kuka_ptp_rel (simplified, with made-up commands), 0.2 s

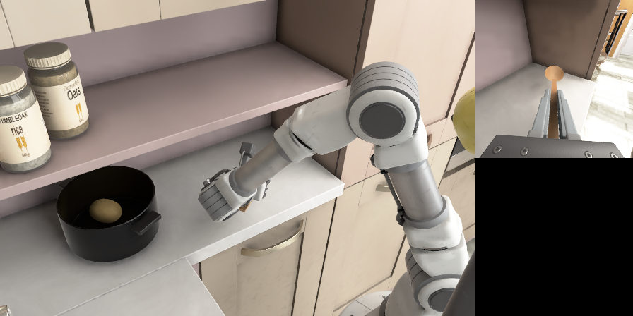R joints -50 22 -9 121 -65 77 -34, 430 71 981, 47 -80 -38, -88 -47 -8, 12. Torso joints 181. Camera -182 554 1597, 67 -44 -60, -54 -84 1

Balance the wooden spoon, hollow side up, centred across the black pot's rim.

PTP_REL {A1 -2.70, A2 -0.57, A3 2.01, A4 -3.34, A5 -0.23, A6 1.75, A7 0.57}
GRIP(0.1)
